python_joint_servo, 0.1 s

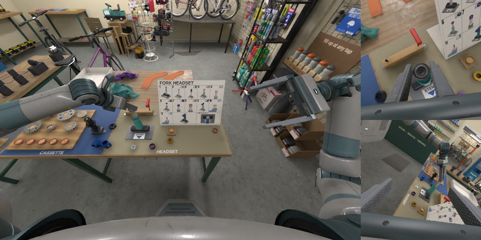R joints 25 45 14 115 130 -97 116, 432 -273 390, -9 96 -27, 89 19 40, 128. L joints 70 63 -72 129 -124 70 47, 607 268 219, 56 -19 -81, -34 -94 -1, 40. Torso joints 806. Base. Head 0 50. Camera 132 0 677, 64 0 -77, 0 -100 0
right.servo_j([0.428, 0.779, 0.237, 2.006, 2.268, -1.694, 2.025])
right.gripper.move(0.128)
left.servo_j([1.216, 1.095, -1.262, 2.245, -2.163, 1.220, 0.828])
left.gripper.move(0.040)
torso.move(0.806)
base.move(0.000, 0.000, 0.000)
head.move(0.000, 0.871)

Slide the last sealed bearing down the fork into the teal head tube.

left.servo_j([1.210, 1.094, -1.264, 2.243, -2.170, 1.216, 0.829])
left.gripper.move(0.029)
